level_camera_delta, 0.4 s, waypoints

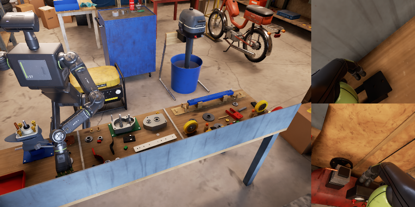R -1131 807 716, 0 100 1, 7 1 -100, 52, tips 15 14 124, 23 80 125, 6 80 125, -10 40 66, -22 39 60. L -474 1039 652, 0 100 0, -33 -1 94, 66, tips 15 -6 124, 24 -87 125, 6 -87 125, -10 -40 66, -21 -39 60. Base. Camera 1089, 1 64 77, 100 -1 0

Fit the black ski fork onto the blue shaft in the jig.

R500500500500500500501t500500500i500500500m500500500r500500500l501500499 L502528497500500500501t500500500i500500500m500500500r500499500l500500500 B500500500
